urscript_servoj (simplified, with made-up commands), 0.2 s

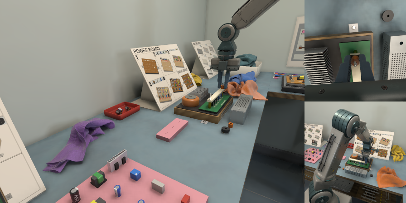R joints 43 25 31 112 -17 47 -93, 496 -141 890, 0 0 -100, -100 0 0, 16. Torso joints 442. Base. Camera 309 660 1105, 56 -76 -35, -81 -58 -4
servoj([0.7515, 0.4400, 0.5415, 1.9492, -0.3015, 0.8272, -1.6181])
rq_move(218)
set_torso([0.442])
set_base([0.000, 0.000, 0.0000])

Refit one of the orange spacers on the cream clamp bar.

servoj([0.7513, 0.4403, 0.5414, 1.9491, -0.3017, 0.8264, -1.6181])
rq_move(195)
